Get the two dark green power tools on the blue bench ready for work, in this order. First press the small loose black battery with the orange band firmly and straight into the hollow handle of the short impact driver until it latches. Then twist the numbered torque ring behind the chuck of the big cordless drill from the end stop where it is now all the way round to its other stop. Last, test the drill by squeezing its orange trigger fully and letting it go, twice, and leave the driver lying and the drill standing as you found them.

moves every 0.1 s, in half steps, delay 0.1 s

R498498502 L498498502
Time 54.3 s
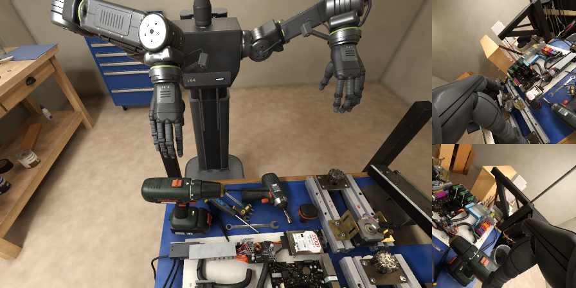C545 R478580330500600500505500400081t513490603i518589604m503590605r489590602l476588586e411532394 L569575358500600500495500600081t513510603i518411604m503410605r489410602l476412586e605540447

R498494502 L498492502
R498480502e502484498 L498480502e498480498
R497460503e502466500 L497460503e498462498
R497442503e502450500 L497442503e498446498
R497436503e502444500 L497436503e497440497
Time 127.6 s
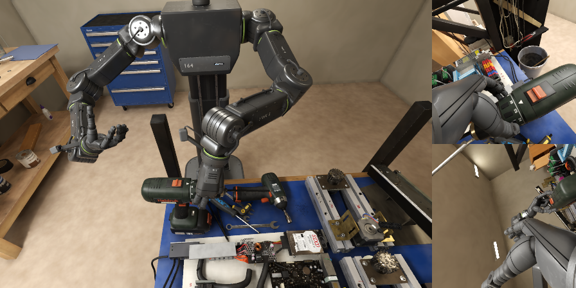C545 R427579346536409521579518442081t513489603i517589604m503590605r489590602l477585587e373599423 L485619321468588534501464593051t512493604i520430605m505429606r492464547l482465543e552581383

Lt501508500i500492500m500492500r500500501l500502502
Lt501507500m500494500r500503503l500501502
Lr500502505l501502504
Lr500501503l500500503
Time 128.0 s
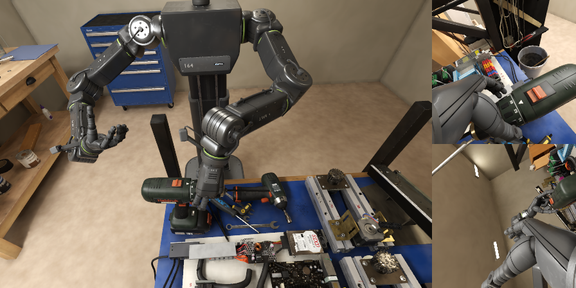C545 R427579346536409521579518442081t513489603i517589604m503590605r489590602l477585587e373599423 L485619321468588534501464593065t512499604i520422605m505422606r492466549l481466545e552581383

Lr500500502l500500502
Lr500500502l500500501
L503498503492500502500r500501502l500500501
L504496507478500501500r500500502l500500501e530500506
L504496511457500501500r500500502l500500501e552508514
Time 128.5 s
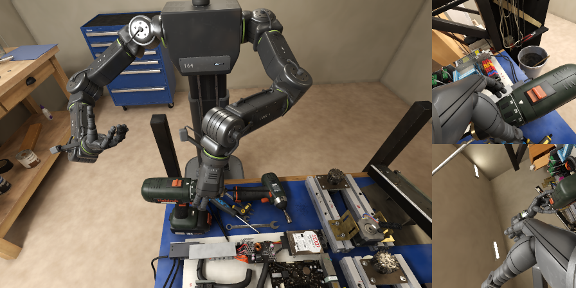C545 R427579346536409521579518442081t513489603i517589604m503590605r489590602l477585587e373599422 L485619321468589534501465594066t513500604i520421605m505422606r492467553l482466548e552581383

L503496516437500501500l501501502e568518522
L502498520423500502500
L501500522416500501500
L499500525413500502500
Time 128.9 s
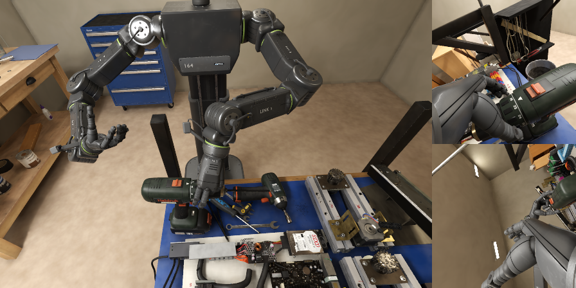C545 R427580346536409521579518442081t513489603i517589604m503590605r489590602l477585587e373599423 L485619321468595507501493600066t513500604i520421605m505422605r492467555l482467550e562583386

L499502523413502502500
L499504523411502503500
L500506520411502503500e516586554
L502508520411500503500e504588556
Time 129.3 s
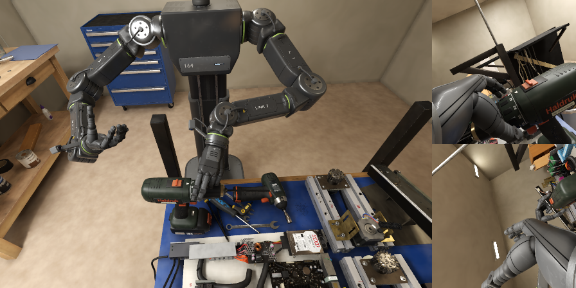C545 R427579347536409521579518442081t513489603i517589604m503590605r489590602l477585587e373599422 L485620323468587463501540592066t513500604i520421605m505422605r492467555l482467550e569593393

L502512518411500503500e494586557
L501514516417500503500e484578550
L499514515429500501500
L500510510447500501500
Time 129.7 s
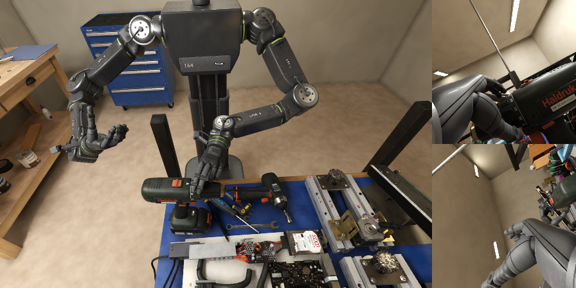C545 R427579347536409521579518442081t513489603i517589604m503590605r489590602l477585587e373599422 L485620324467560427500577563066t513500604i520421605m505422605r492467555l482467550e569606402

hold
hold
hold
L502500502
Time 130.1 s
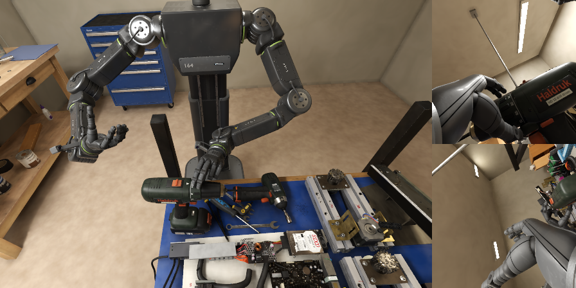C545 R427579346536409521579518442081t513489603i517589604m503590605r489590602l477585587e373599422 L485621325466542416500590544066t513500604i520421605m505422605r492467555l482467550e567612405

hold
Lt500496500i500503500m500503500
Lt500491500i500508500m500508500
Lt500496500i500502500m500502499
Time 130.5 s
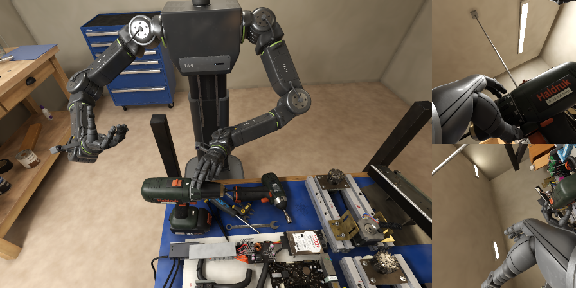C545 R427579346536409521579518442081t513489603i517589604m503590605r489590602l477585587e373599422 L485621325466541415500590544063t513498604i520423605m505423605r492467555l482467550e567612405

Lt501483499i499508500m500508499r500499499l500500499
Lt502468495i499515499m500514497r500500497l500500498
Lt504459488i499521497m500520495l501500498
L502496500500500500500t503465491i499516498m500515497l501500498
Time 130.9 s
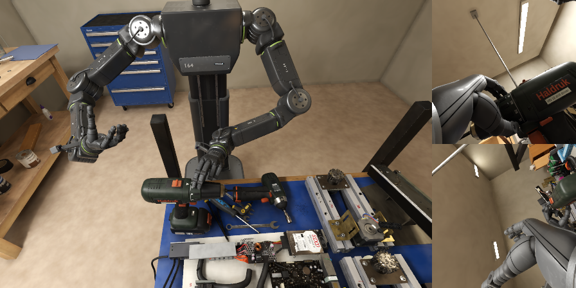C545 R427579347536409521579518442081t513489603i517589604m503590605r489590602l477585587e373599422 L485621325466542416500590544046t512490605i520431605m505431605r492466553l482467548e567612405

L502494498510500500500t502471493i499514498r500500498l501499498
L501492496524500499500t502479496i499510499m499510499r500500498l500500498
L501488494545500501500t501484498i499507499m499507499r500500498l500500498
L503486493561500499500t501488499i499505500m500505500r500500498l500500498e514454468
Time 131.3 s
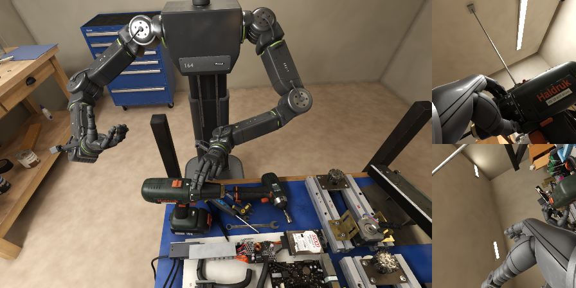C545 R427579346536409521579518442081t513489603i517589604m503590605r489590602l477585587e373599422 L485621325467548419500586551046t512490605i520431605m505431605r492467551l483467546e567611405

L502486491569500500500t501491499i500503500m500504500r500500498e511438457
L502488491573500499500t501493499i500502500m500503500r500499498l500499499e508428451
L502490489575500498500r500499499e499424449
L502490489577500498500t502489499i499504500m500504499r500498500e491422449
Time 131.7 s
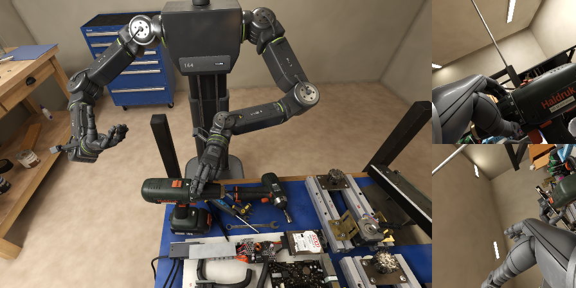C545 R427579347536409521579518442081t513489603i517589604m503590605r489590602l477585587e373599422 L485620324467574441500562578048t512491604i520431605m506431605r492466549l482466544e569603399

L501492487578500500500t502484499i499506500m500506499r499499500l500499500e483422450
L501492487578500500500t502482498i499507500m499507499r499499499l500499499
L501494485578500500500t502482498
L501496485578500500500t502483498i499507499
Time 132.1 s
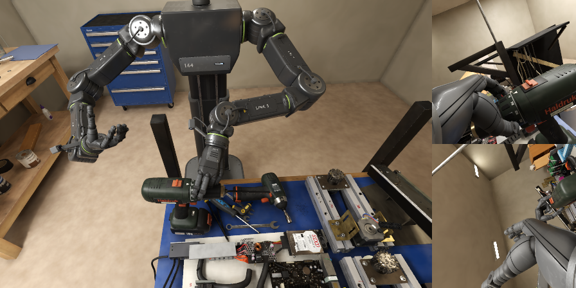C545 R427579347536409521579518442081t513489603i517589604m503590605r489590602l477585587e373599422 L485619323467591476500525597047t512491604i520431606m505431605r491465548l482465544e568591392

L501498485578500500500t502484498r500499499
L501500485576500500500i499506499
L502500489567500500500t502485499e434454469
L500500492553500501500i500505500m500506499e441454474
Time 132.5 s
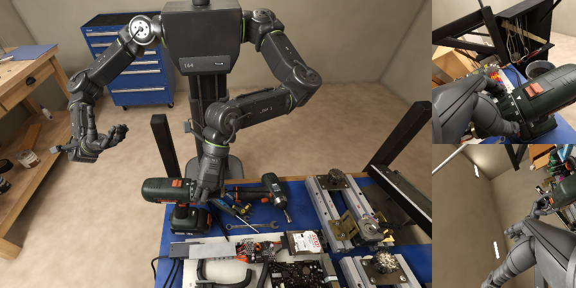C545 R427579347536409521579518442081t513489603i517589604m503590605r489590602l477585587e373599422 L485619321467593516501483599047t512491604i520432605m505431605r491464547l482465543e560583386

L502500498535500501500t502486499
hold
hold
hold
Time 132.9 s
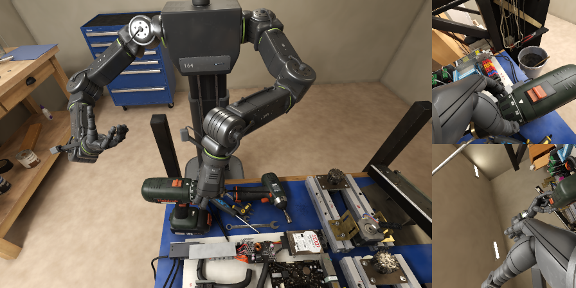C545 R427580346536409521579518442081t513489603i517589604m503590605r489590602l477585587e373599422 L485619321467588534501464593047t512490605i520431606m505431605r491464547l482465543e553577383

Lt502485498i499507500m500508499
hold
Lt501492499i499504499m500504499
Lt500501500i501500500m500501500
Lt500501500i500499500m500499500
Lt500502500i500498500m500499500
Lt500502500i500498500m500498500
Lt500503500i500497500m500497500
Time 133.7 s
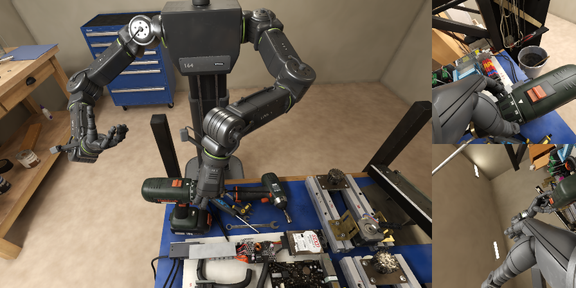C545 R427579346536409521579518442081t513489603i517589604m503590605r489590602l477585587e373599423 L485619321467588534501464593052t512492605i520428605m505428605r491464547l482465543e553577383

L502498502t500508500i500493500m500492500r500500501l500500501
Lt501507500m500494500r500503503l500502504
Lr500502505l500501503
Lr500501503
Lr500500502l501501503
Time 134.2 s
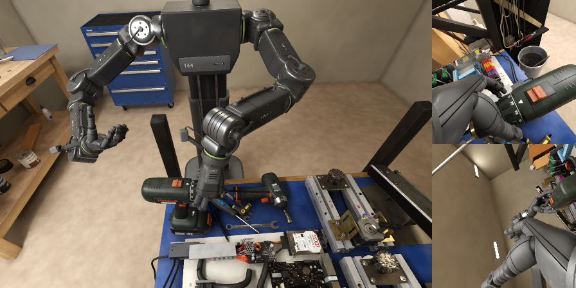C545 R427579346536409521579518442081t513489603i517589604m503590605r489590602l477585587e373599422 L485619321467588534501464593065t512499605i520422606m505422605r491466550l482466546e553577383

Lr500500502
L503498503492500500500
L504498507477500499500r500500502l500500502
L502498512457500499500r500500502
L503496516437500501500
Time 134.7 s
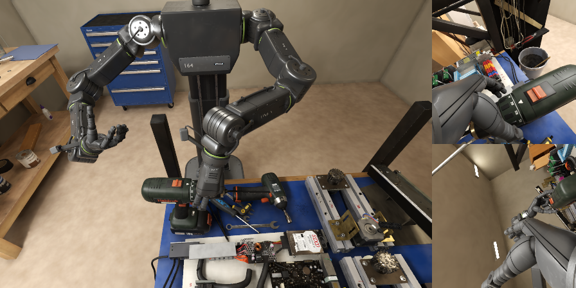C545 R427580346536409521579518442081t513489603i517589604m503590605r489590602l477585587e373599422 L485619321467589531501468595066t513500605i520421605m505421605r492466554l482467549e554578383

L502496520423500502500
L501498524416500501500
L499500525413502502500
L499502523413502502500e539564539
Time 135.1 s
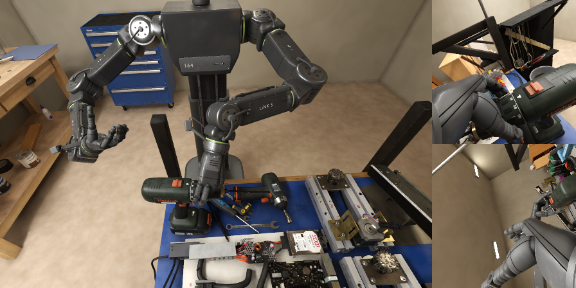C545 R427579347536409521579518442081t513489603i517589604m503590605r489590602l477585587e373599422 L485619322468595496500505600066t513500605i520421605m505421605r492466555l482467550e565582387

L499506523413502502500e528576543
L500506520411502503500e514584546
L500510520411500503500e503592551
L502512518411500503500e492590551
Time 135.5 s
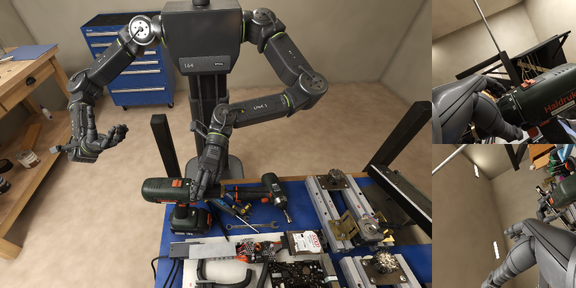C545 R427579346536409521579518442081t513489603i517589604m503590605r489590602l477585587e373599422 L485620323467582453501550587066t513500605i520421605m505421605r492466555l482467550e570593394

L501514516416500501500e485580546
L501514514429500501500e479564535
L500510510447500501500
hold
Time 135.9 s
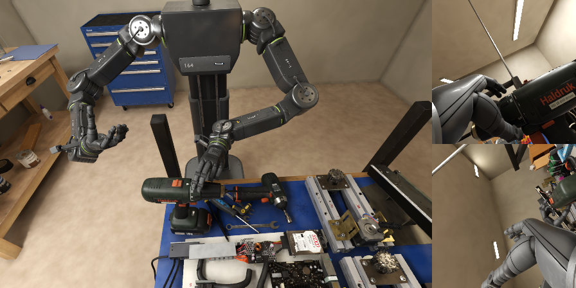C545 R427579347536409521579518442081t513489603i517589604m503590605r489590602l477585587e373599422 L485620324467553422500583556066t513500605i520421605m505421605r492466555l482467550e569605401

hold
L502500502494500499500
hold
hold
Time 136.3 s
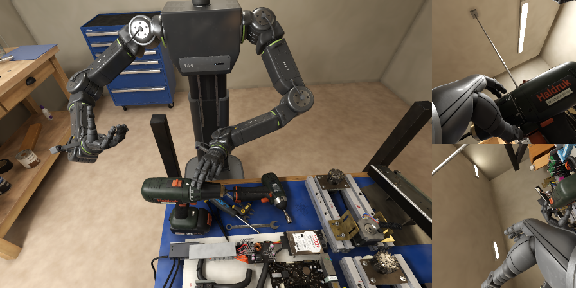C545 R427579346536409521579518442081t513489603i517589604m503590605r489590602l477585587e373599422 L485621325467542415500590544066t513500605i520421605m505421605r492466555l482467550e567608402

L500500502
Lt500498500i500502500m500503500
L502500502500502500500t500493500i500508500m500508500
L504498499t500494500i500502500m500504500
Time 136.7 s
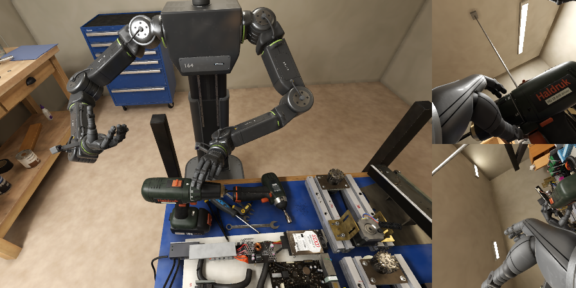C545 R427579346536409521579518442081t513489603i517589604m503590605r489590602l477585587e373599422 L485621325467541415500590543064t513499605i520423605m505423605r492466555l482467550e567608402

Lt500489500i499504500m500505499r500500499l500500499
Lt501475497i499512499m500511498r500500498l501500498
Lt503462491i499520498m499518496r500500497
L502496500502500502500t503462489i499518498m499517496l501500498
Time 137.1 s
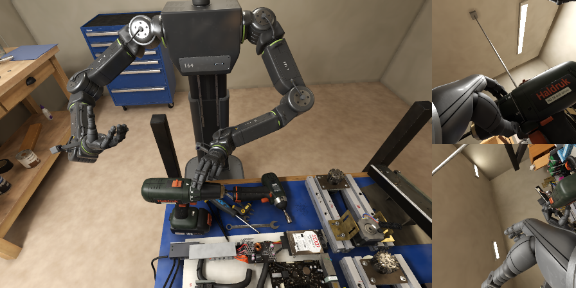C545 R427579347536409521579518442081t513489603i517589604m503590605r489590602l477585587e373599422 L485621325466541416501590544047t513490605i519431605m505431605r492466554l482467549e568608402

L502494498513500501500t503463488i499519496m499519495r500500498l501500498
L501492496527500500500t503469492i499515498m500516497r500500498l501500498
L503490493547500498500t502477495i499511498m500512498r500500498l500500498
L503488493561500499500t502483497i499507499m500509499r500500498l500500498e516448470
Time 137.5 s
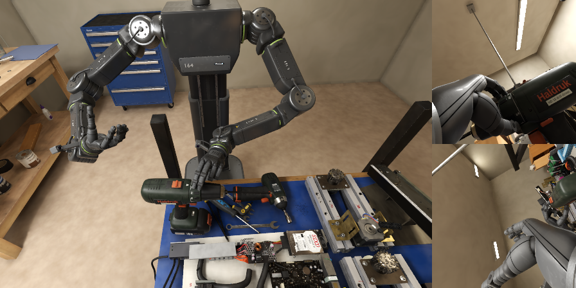C545 R427579346536409521579518442081t513489603i517589604m503590605r489590602l477585587e373599422 L485621324466548419501586551045t512490605i520432605m505432605r492466551l483467546e568607402

L500488492571500499500t501487498i500505499m500507499r500500498l500500498e512432459
L500488492577500498500t501490499i500504500m500505499r500499498e507420454
L502490489579502498500t501492499i500502500l500499499e498418453
L502492489579502498500t501494500m500504500e490414453
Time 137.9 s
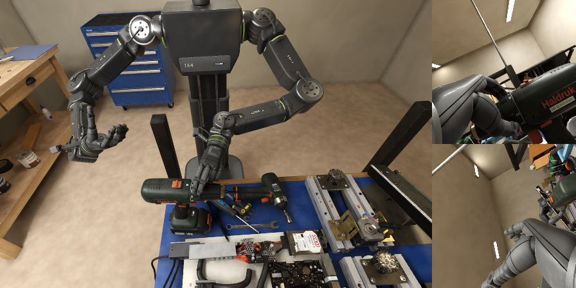C545 R427579347536409521579518442081t513489603i517589604m503590605r489590602l477585587e373599422 L485620323466575443501561579047t513491604i520432605m506431605r492466549l482467544e570599397

L501492487579502498500t500492500r500499500l500499500
L501494487579500498500t501487499i499504500m499506499
L501494485579500498500t501481498i499506500m499508499l500499500
L501496485577500498500t501477496i499508499m499510498r500499499l500499499
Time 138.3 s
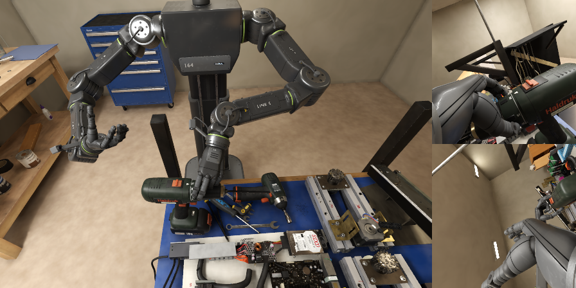C545 R427579347536409521579518442081t513489603i517589604m503590605r489590602l477585587e373599422 L485619322467592479502523597048t513492604i520432605m506432605r492465549l482466544e569586390

L501496487569500500500t501478497
L500500492557500500500t502481498i499506500m500508499
L501502496539500500500t503485498i500503500m500506499
Lt503490499i500502500m500504500r499500499
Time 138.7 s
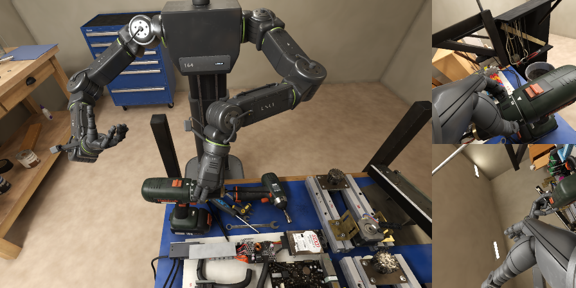C545 R427579347536409521579518442081t513489603i517589604m503590605r489590602l477585587e373599422 L485618321467594513502487599044t512490605i520434605m506433604r492464548l482465543e562578385

Lt502493499i500501500m500503500
Lt501496500i499500500m499502500r500500501l500500501
Lt501497500i500499500m499501500r500500502
Lt501498500r500501503l501501502
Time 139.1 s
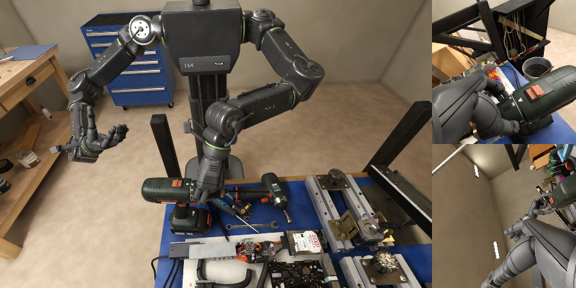C545 R427579346536409521579518442081t513489603i517589604m503590605r489590602l477585587e373599422 L485618321467593518503481598044t513489604i520433605m505433604r491464548l482465544e559577384

L502498502500500500500r500501503l501501503
hold
Lr500500502
hold
hold
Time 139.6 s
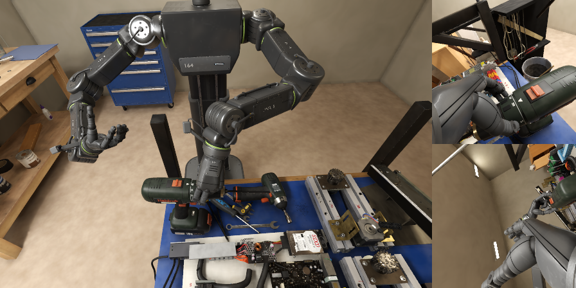C545 R427579346536409521579518442081t513489603i517589604m503590605r489590602l477585587e373599422 L485618321467593519503481598045t513490604i520432605m505432604r492465552l482466547e559577384

Lt500499500m500501500
Lt500501500m500499500r500500499
Li500499500
Lt500502500i500497500m500498500
Lt500503500i500496500m500497500
Lt500504500i500495500m500496500
Lt500509500i500491500m500491500r500500502l500500501
Lt500513500i500487500m500486501
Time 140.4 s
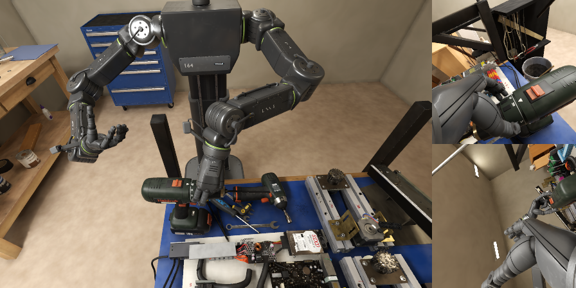C545 R427579346536409521579518442081t513489603i517589604m503590605r489590602l477585587e373599423 L485618321467593519503481598052t513493604i520428605m505429604r492465551l482466547e559577384

Lt500515499i500488500m500485501l500500501
Lr500500502l500500501
Li500495499m500495500l500500501
Ll500500501
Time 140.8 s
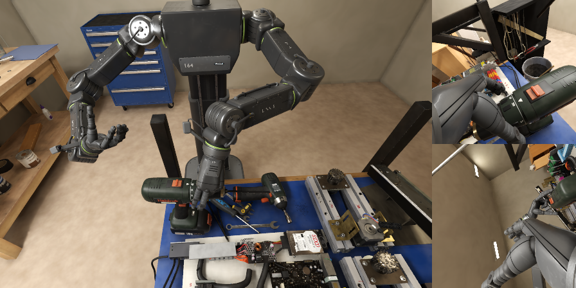C545 R427579346536409521579518442081t513489603i517589604m503590605r489590602l477585587e373599423 L485618321467593519503481598081t513509604i520413605m505412606r492465553l482466548e559577384

Lr500501501
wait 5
L506492507492500500500
L510482510482500500500
L516466519463502498500
